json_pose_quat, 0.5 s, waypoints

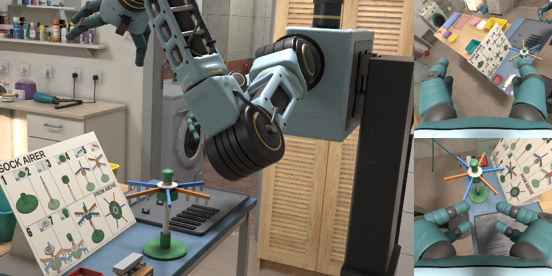R 406 -124 272, 13 74 -66, 99 -17 0, 37, tips 19 -27 111, 19 26 111, -19 26 111, -19 -26 111. L 367 378 562, 68 -47 -56, -71 -62 -33, 112, tips 19 66 131, 19 -66 131, -19 -66 131, -19 66 131. Base. Camera -215 1207 614, 40 -89 -22, -91 -42 5
{"right": {"position": [0.406, -0.124, 0.272], "rotation": [0.266, -0.698, -0.586, -0.315], "gripper": 0.037, "thumb": [0.019, -0.027, 0.111], "index": [0.019, 0.026, 0.111], "middle": [-0.019, 0.026, 0.111], "ring": [-0.019, -0.026, 0.111]}, "left": {"position": [0.367, 0.378, 0.562], "rotation": [0.044, 0.772, -0.432, 0.465], "gripper": 0.112, "thumb": [0.019, 0.066, 0.131], "index": [0.019, -0.066, 0.131], "middle": [-0.019, -0.066, 0.131], "ring": [-0.019, 0.066, 0.131]}, "base": [0.000, 0.000, 0.000]}

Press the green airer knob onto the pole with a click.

{"right": {"position": [0.407, -0.130, 0.271], "rotation": [0.272, -0.698, -0.579, -0.323], "middle": [-0.019, 0.027, 0.111], "ring": [-0.019, -0.027, 0.111]}, "left": {"position": [0.367, 0.379, 0.562], "rotation": [0.044, 0.772, -0.431, 0.464]}}
